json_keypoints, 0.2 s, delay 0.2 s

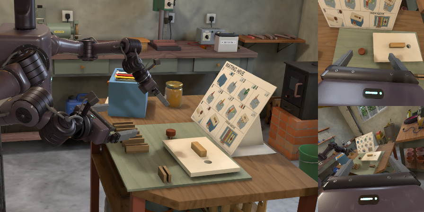R 323 -508 371, 77 63 -15, 55 -76 -34, 110. L 601 159 215, 67 3 -74, 4 -100 0, 110. Base. Camera 175 -1636 792, 21 93 -31, 98 -21 5
{"right": {"points": [230.9, -582.7, 388.6, 286.7, -458.3, 393.4, 358.8, -556.8, 348.7]}, "left": {"points": [520.5, 155.5, 304.1, 603.0, 93.9, 214.7, 598.2, 223.5, 214.9]}, "base": [0.0, 0.0, 0.000]}

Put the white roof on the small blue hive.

{"right": {"points": [230.9, -582.8, 388.6, 286.6, -458.3, 393.5, 358.7, -556.7, 348.7]}, "left": {"points": [551.4, 54.5, 294.6, 637.1, -2.9, 205.3, 625.6, 126.3, 205.5]}, "base": [-0.1, 0.0, 0.000]}
